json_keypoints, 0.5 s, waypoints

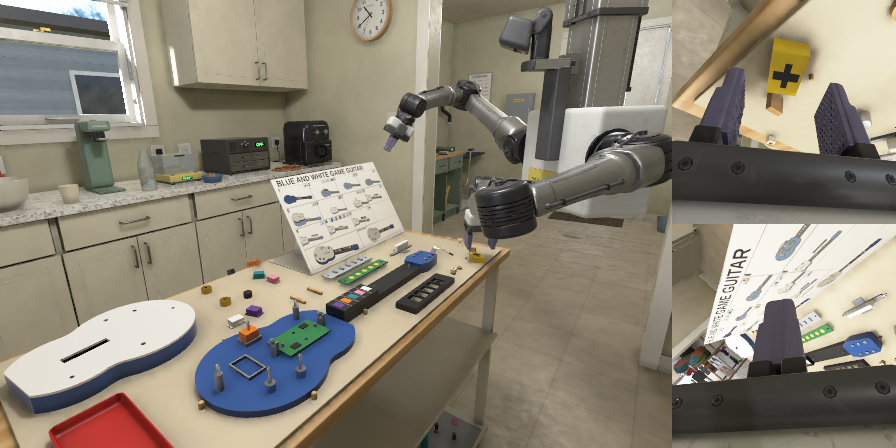R 481 -366 333, 52 0 -85, -85 0 -52, 0. L 277 -10 68, -2 -17 -99, 99 -13 0, 59. Base. Camera 778 1001 436, -7 -96 -27, -100 8 -3
{"right": {"points": [417.8, -366.7, 434.7, 489.2, -366.2, 337.8, 472.2, -366.3, 327.3]}, "left": {"points": [279.8, 10.5, 186.0, 315.8, -15.0, 67.7, 237.9, -4.7, 67.9]}, "base": [0.0, 0.0, 0.000]}

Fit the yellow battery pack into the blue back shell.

{"right": {"points": [417.9, -366.7, 434.7, 489.3, -366.1, 337.8, 472.3, -366.2, 327.3]}, "left": {"points": [280.1, 2.1, 155.5, 310.6, -23.2, 37.5, 244.8, -15.1, 37.4]}}
